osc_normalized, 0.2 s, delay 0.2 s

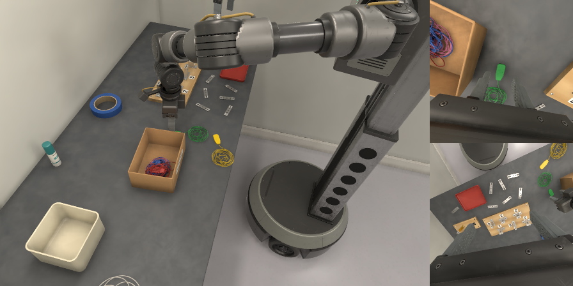R 510 88 332, 0 0 -100, 0 100 0, 110. L 569 365 56, 0 0 -100, 41 -91 0, 44. Camera 212 991 790, 20 -62 -76, -93 -37 6

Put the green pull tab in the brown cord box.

[0.000, 0.000, 0.000, 0.000, 0.000, 0.000, -1.00, -0.013, 0.002, -0.096, 0.000, 0.000, 0.014, 0.20]
